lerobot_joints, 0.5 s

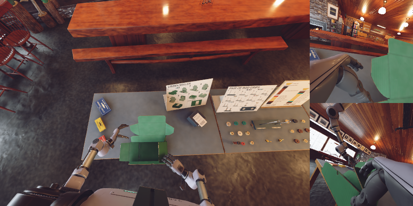R joints -30 11 66 118 -71 -129, 94 -97 895, 21 69 -69, 51 52 68, 65, tips 15 7 124, 24 87 125, 5 87 125, -14 87 122, -36 87 109. L joints -25 23 77 128 -32 -60, 277 259 909, 27 -74 -62, -96 -27 -10, 88, tips 15 6 124, 25 -96 127, 5 -99 125, -15 -99 122, -39 -98 105. Torso joints 742. Base. Head 8 68. Camera 216 8 1829, 36 5 -93, 14 -99 0
{"right_j1.pos": -29.7, "right_j2.pos": 10.6, "right_j3.pos": 66.3, "right_j4.pos": 117.8, "right_j5.pos": -70.6, "right_j6.pos": -129.0, "right_grip.pos": 68, "right_thumb_x.pos": 15.1, "right_thumb_y.pos": 6.7, "right_thumb_z.pos": 124.4, "right_index_x.pos": 24.1, "right_index_y.pos": 86.9, "right_index_z.pos": 125.5, "right_middle_x.pos": 5.0, "right_middle_y.pos": 87.2, "right_middle_z.pos": 125.0, "right_ring_x.pos": -14.3, "right_ring_y.pos": 86.8, "right_ring_z.pos": 121.7, "right_little_x.pos": -36.4, "right_little_y.pos": 87.0, "right_little_z.pos": 109.4, "left_j1.pos": -25.3, "left_j2.pos": 23.4, "left_j3.pos": 76.6, "left_j4.pos": 128.5, "left_j5.pos": -31.5, "left_j6.pos": -60.3, "left_grip.pos": 92, "left_thumb_x.pos": 15.0, "left_thumb_y.pos": 6.1, "left_thumb_z.pos": 124.0, "left_index_x.pos": 24.9, "left_index_y.pos": -95.7, "left_index_z.pos": 127.1, "left_middle_x.pos": 5.0, "left_middle_y.pos": -99.0, "left_middle_z.pos": 125.5, "left_ring_x.pos": -15.4, "left_ring_y.pos": -98.8, "left_ring_z.pos": 121.8, "left_little_x.pos": -38.8, "left_little_y.pos": -97.8, "left_little_z.pos": 105.4, "t1.pos": 741.6, "forward.pos": 0.0, "left.pos": 0.0, "turn_left.pos": 0.0, "pan.pos": 8.0, "tilt.pos": 68.4}

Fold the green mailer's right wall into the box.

{"right_j1.pos": -29.8, "right_j2.pos": 10.5, "right_j3.pos": 66.4, "right_j4.pos": 117.7, "right_j5.pos": -70.5, "right_j6.pos": -129.0, "right_grip.pos": 67, "right_thumb_x.pos": 14.6, "right_thumb_y.pos": 6.8, "right_thumb_z.pos": 124.4, "right_index_x.pos": 24.1, "right_index_y.pos": 85.2, "right_index_z.pos": 125.5, "right_middle_x.pos": 5.0, "right_middle_y.pos": 87.1, "right_middle_z.pos": 125.0, "right_ring_x.pos": -14.1, "right_ring_y.pos": 86.7, "right_ring_z.pos": 121.8, "right_little_x.pos": -36.2, "right_little_y.pos": 86.5, "right_little_z.pos": 109.5, "left_j1.pos": -25.4, "left_j2.pos": 19.2, "left_j3.pos": 77.1, "left_j4.pos": 130.3, "left_j5.pos": -29.3, "left_j6.pos": -60.5, "left_grip.pos": 70, "left_thumb_x.pos": 15.2, "left_thumb_y.pos": -4.7, "left_thumb_z.pos": 124.5, "left_index_x.pos": 24.2, "left_index_y.pos": -87.3, "left_index_z.pos": 125.4, "left_middle_x.pos": 5.0, "left_middle_y.pos": -84.6, "left_middle_z.pos": 125.5, "left_ring_x.pos": -14.5, "left_ring_y.pos": -85.0, "left_ring_z.pos": 121.8, "left_little_x.pos": -35.7, "left_little_y.pos": -84.7, "left_little_z.pos": 109.6, "t1.pos": 741.5, "forward.pos": 0.0, "left.pos": -0.1, "turn_left.pos": 0.0, "pan.pos": 7.9, "tilt.pos": 68.4}
